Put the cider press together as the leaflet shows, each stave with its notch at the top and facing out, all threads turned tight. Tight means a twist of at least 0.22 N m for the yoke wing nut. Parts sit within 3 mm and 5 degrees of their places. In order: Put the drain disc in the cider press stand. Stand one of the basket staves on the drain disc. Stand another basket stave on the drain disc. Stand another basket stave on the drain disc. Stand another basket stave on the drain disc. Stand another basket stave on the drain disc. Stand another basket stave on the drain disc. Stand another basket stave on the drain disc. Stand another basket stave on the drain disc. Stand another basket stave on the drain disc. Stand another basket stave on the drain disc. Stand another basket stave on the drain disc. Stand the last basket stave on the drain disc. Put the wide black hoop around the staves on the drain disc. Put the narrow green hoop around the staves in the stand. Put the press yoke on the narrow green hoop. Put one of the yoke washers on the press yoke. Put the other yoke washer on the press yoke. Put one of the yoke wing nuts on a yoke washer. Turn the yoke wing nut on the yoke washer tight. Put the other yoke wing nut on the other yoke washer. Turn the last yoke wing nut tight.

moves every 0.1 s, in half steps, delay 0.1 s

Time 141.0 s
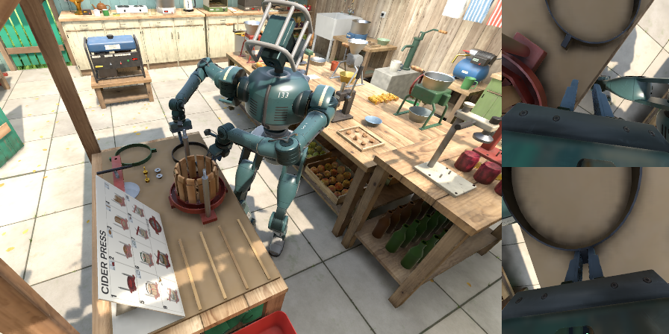C540 R424708542511598483419499441012e447627617 L470698499473593524567500574028e543636438

R536498439498454500500e443506463
R530500454498468498500e456502471
R520500475498482498500e476502482
R512498488
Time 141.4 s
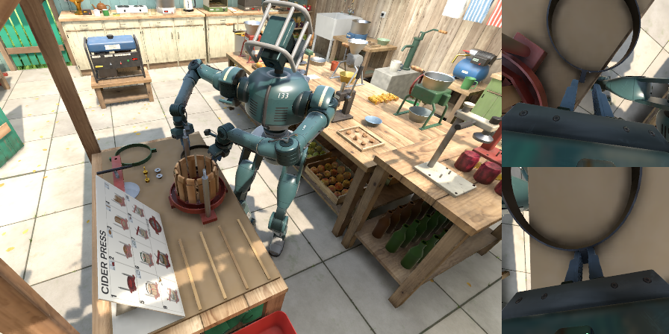C540 R429708534514598486433499426012e437627610 L470698499473593524567500574028e543637438

hold
hold
hold
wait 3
L500508502
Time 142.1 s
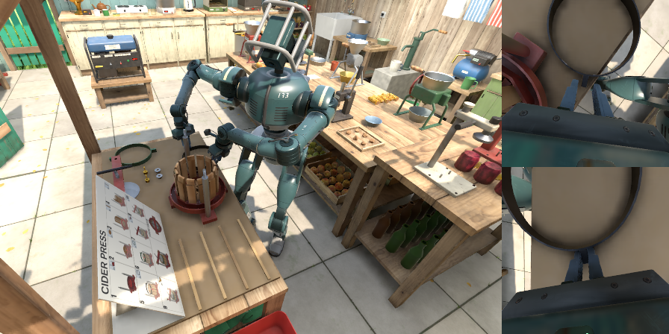C540 R429708534514598486433499426012e437627610 L470698499473593524567500574028e543637438

L498516502
L495530503
L495540503500498502500
L497538506
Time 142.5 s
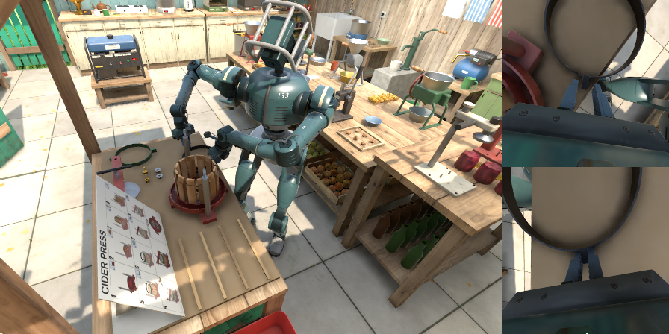C540 R429708534514598486433499426012e437627610 L469705500472593524566501575028e542640439

L495530503
L498518502
L500508502
R500498500 L500502500
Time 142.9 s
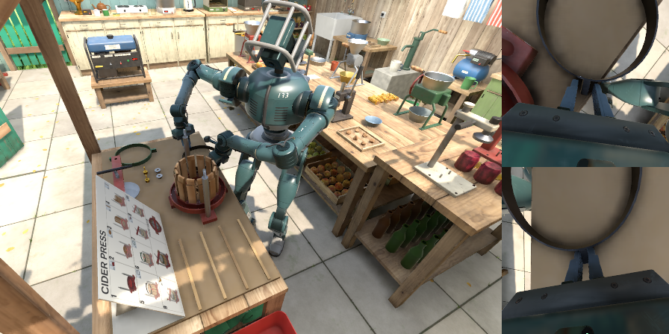C540 R429708534514598486433499426012e437627610 L469708500472593524566501575028e542642440

hold
L500502500500500498472
hold
hold
hold
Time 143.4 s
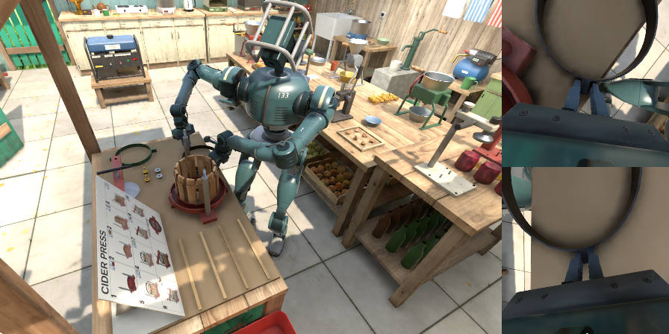C540 R429708534514598486433499425012e437627610 L469708500473593524566500575012e542642440

hold
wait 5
R500490498498498500500 L502492500500498502500
R499476494498494500500 L506478503500494502500
R502452490498490498500 L513452506500490500500
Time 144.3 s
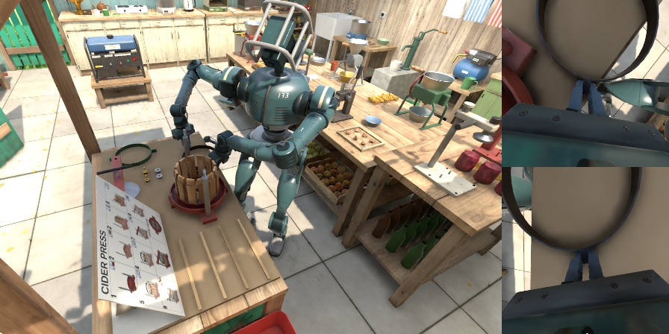C540 R429707533514598486434498425012e437627610 L469707500472593523565501576012e542641440

R504430485498486498500 L519430507500486500500
R508414477498480498500e496508497 L529414507500480500500
R513406470498478498500 L536406506500478500500
R520404463500476498500 L542404503500478500500
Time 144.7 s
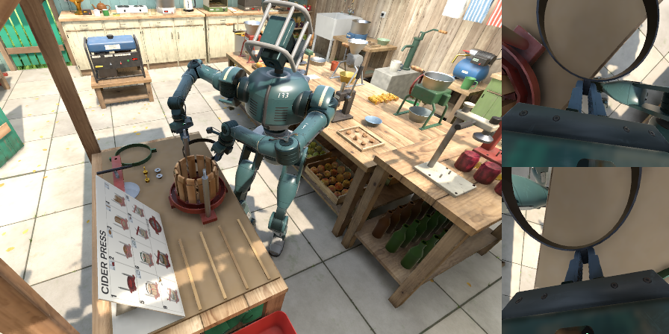C540 R431688529517598487446498416012e436628609 L475689502469593518553501585012e544632437

R525406457500476498500 L545406497502478498500
R530410450500476500500 L550410492502476498500
R533416442498476500500 L553414486500476500500
R539422435498476500500 L554422478500476500500
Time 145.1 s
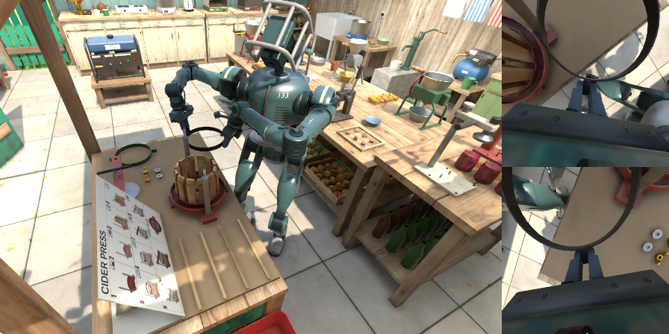C540 R437669519519598491463499407012e425626598 L486669500466593512536501593012e549621433

R539428429500476500500 L555426474502478500500
R542436424500476500500 L554434468502478500500
R541442419500476500500 L552440464500478500500
R538452415498476500500 L547448457500478500500
